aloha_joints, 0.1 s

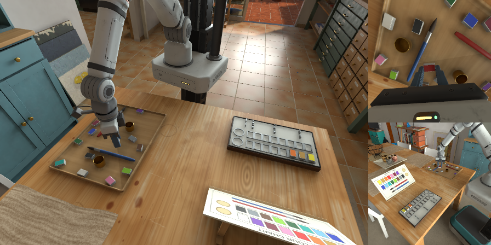R joints -9 42 100 0 38 -127, 609 84 46, 0 1 -100, -70 -72 -1, 29. Torso joints 454. Camera 866 519 574, -62 -36 -70, -52 86 1
[-0.151, 0.740, 1.740, 0.008, 0.657, -2.225, 0.27, 0.454]

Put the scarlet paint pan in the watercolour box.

[-0.206, 0.687, 1.774, 0.008, 0.675, -2.135, 0.25, 0.454]
